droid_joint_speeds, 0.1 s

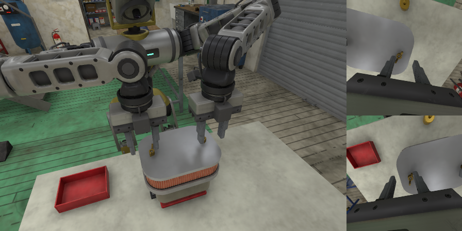R joints 106 35 -92 105 -76 94 -101, 411 -111 200, 0 -1 -100, 14 99 -1, 46. L joints 119 18 -112 88 -62 80 -126, 454 53 200, -1 0 -100, 14 99 0, 46. Torso joints 384. Base. Camera 734 -176 521, -74 33 -59, 43 90 -3

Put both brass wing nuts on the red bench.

[-0.03, -0.08, -0.01, -0.07, -0.03, -0.02, 0.01, 0.58, 0.00, 0.00, 0.00, 0.08, -0.01, -0.04, 0.08, 0.58, 0.000, 0.000, 0.000, 0.00]
